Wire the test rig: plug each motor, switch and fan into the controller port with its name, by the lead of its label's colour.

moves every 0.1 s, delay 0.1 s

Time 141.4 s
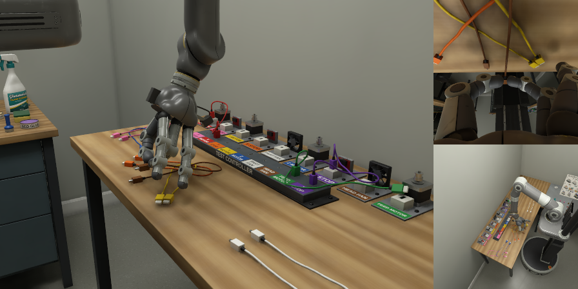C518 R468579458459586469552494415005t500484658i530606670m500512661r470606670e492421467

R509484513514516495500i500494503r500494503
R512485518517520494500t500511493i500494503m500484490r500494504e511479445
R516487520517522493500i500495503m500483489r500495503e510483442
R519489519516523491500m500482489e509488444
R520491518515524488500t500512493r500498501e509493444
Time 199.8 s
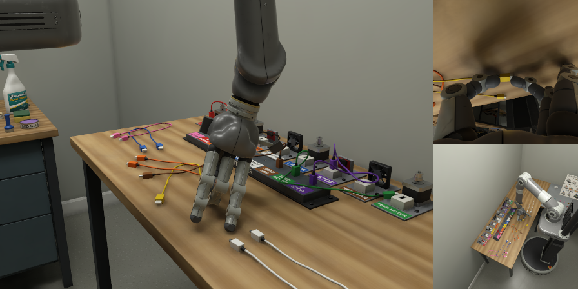C518 R501589440466594494507496400021t500476658i530614666m500520660r470603673e506427446

Ri500510492r500514490
Rt500499500i500510491r500513490
Ri500505496r500509493
R500496500i500501499
R500491500r500503498e497491496
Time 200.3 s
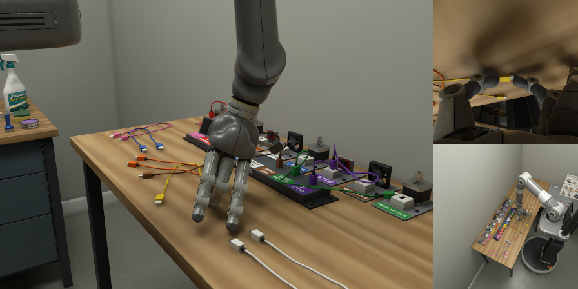C518 R501589440466594495507497400026t500474658i530625657m500524661r470622659e506427445

R499485500e494485496
R498481502500500499500t500504500m500496500
R490484512496502496500t500503499i500499501m500495498r500499500
R481489522492505492500t500503500i500501500m500497500r500501499e478483533
R476492529491507490500t500503498i500499501m500495497r500501499e472484542
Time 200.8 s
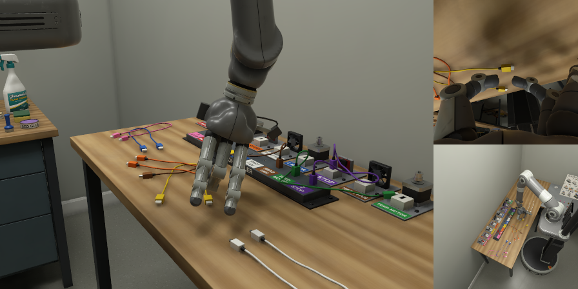C518 R499582442469595493506495400022t500476658i530624657m500521660r470623659e501420447

R472494533492507491500t500499500i500500499m500500501r500504497e467490550
R467495537493507492500t500501499i500499500m500497499r500503497
R463495540495508493500t500500501i500504496m500502502
R460494543498510495500i500505496m500502501
R458494543501511497500r500501499
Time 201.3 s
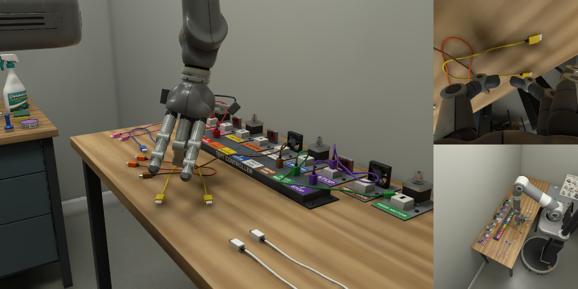C518 R483579460483597484489482402018t500477657i530620661m500518659r470624658e481413472

R458493542504511498500m500501500
R460492539507511499500i500501499
R463491535509510500500
R469492528510509501500
R476493522509508501500
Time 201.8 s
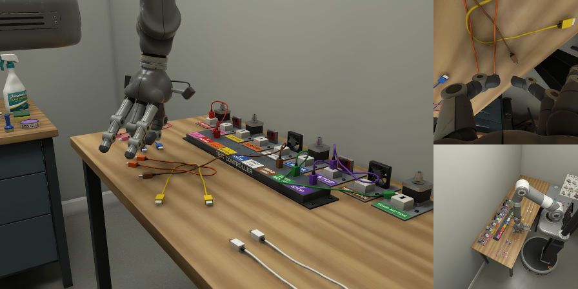C518 R460575482484599495469490406019t500477658i530625657m500520660r470624657e469408479

R484495516507506500500
R491497509505504500500
R496498504
R499499501
hold
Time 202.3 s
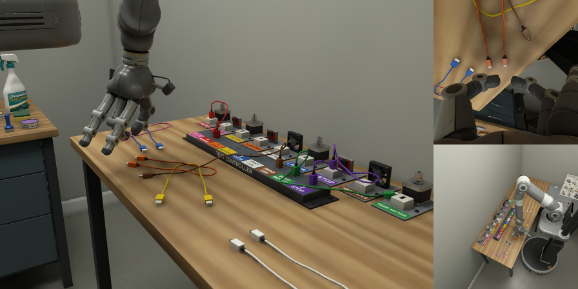C518 R451572490484599507459500409019t500477658i530625657m500520660r470624657e476407472

hold
hold
hold
R500513500501496500500
R501527501501492500500
